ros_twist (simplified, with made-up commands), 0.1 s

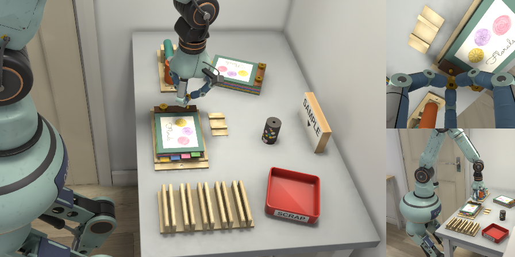R 342 96 866, -1 0 -100, -100 -6 1, 14, tips 0 -15 133, 15 8 132, -12 7 133. Base. Camera 199 -667 1558, 15 68 -72, 99 -14 7

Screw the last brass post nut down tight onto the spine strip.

twist: {linear: {x: 0.008, y: -0.006, z: -0.040}, angular: {x: 0.00, y: 0.00, z: 0.00}}
gripper: {position: 0.000}
thumb: {thumb_x: 0.000, thumb_y: 0.000, thumb_z: 0.000}
index: {index_x: 0.000, index_y: 0.000, index_z: 0.000}
middle: {middle_x: 0.000, middle_y: 0.000, middle_z: 0.000}
cmd_vel: {linear: {x: 0.000, y: 0.000}, angular: {z: 0.00}}
